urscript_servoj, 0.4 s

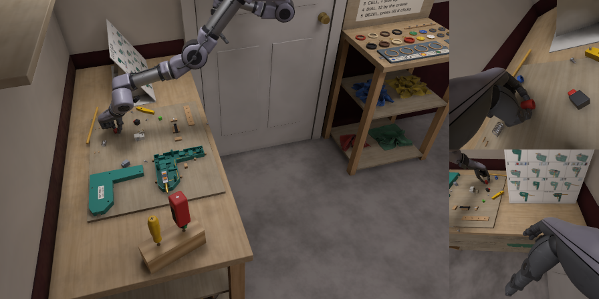R joints -29 1 136 -157 91 -165, 222 -64 1049, -37 43 -82, 92 6 -39, 96, tips 15 -12 123, 26 105 124, 5 106 125, -16 106 122, -40 102 103. L joints 33 17 42 44 -48 -50, 603 387 889, 2 -1 -100, -92 40 -2, 6, tips 14 -31 124, 22 -60 125, 5 -44 68, -11 -40 60, -27 -38 55. Torso joints 730. Base. Camera -9 1506 1846, 10 -73 -68, -99 -10 -4
servoj([-0.5033, 0.0228, 2.3791, -2.7336, 1.5846, -2.8823]) # right
rq_move(0) # right
set_thumb([0.015, -0.012, 0.123]) # right
set_index([0.026, 0.105, 0.124]) # right
set_middle([0.005, 0.106, 0.125]) # right
set_ring([-0.016, 0.106, 0.122]) # right
set_little([-0.040, 0.102, 0.103]) # right
servoj([0.5704, 0.2901, 0.7385, 0.7633, -0.8385, -0.8800]) # left
rq_move(240) # left
set_thumb([0.014, -0.031, 0.124]) # left
set_index([0.022, -0.060, 0.125]) # left
set_middle([0.005, -0.044, 0.068]) # left
set_ring([-0.011, -0.040, 0.060]) # left
set_little([-0.027, -0.038, 0.055]) # left
set_torso([0.730])
set_base([0.000, 0.000, 0.0000])

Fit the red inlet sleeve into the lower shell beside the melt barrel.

servoj([0.5472, 0.2941, 0.8033, 0.7444, -0.8683, -0.8397]) # left
rq_move(255) # left
set_thumb([0.017, -0.041, 0.121]) # left
set_index([0.021, -0.050, 0.122]) # left
set_middle([0.005, -0.044, 0.064]) # left
set_ring([-0.011, -0.041, 0.057]) # left
set_little([-0.027, -0.039, 0.052]) # left
